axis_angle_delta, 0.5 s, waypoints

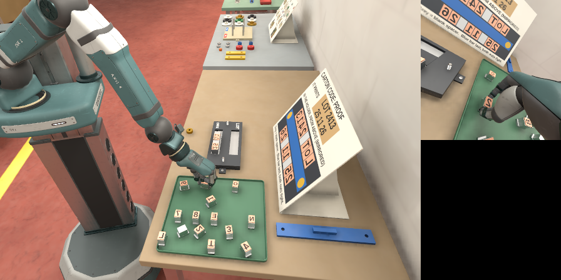R 317 516 29, -7 4 -100, 56 83 0, 11, tips 15 29 125, 15 64 126, 6 44 70. Base. Camera 885 461 671, -77 11 -63, 18 98 -5

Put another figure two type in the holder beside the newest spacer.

position: 0.2 -0.1 -0.3; rotation: 0.43 0.45 -0.79 22.5; gripper: 0.0; thumb: 0.0 0.5 -0.1; index: 0.0 -0.4 -0.1; middle: 0.0 0.0 0.1
base: 0.0 0.0 0.0
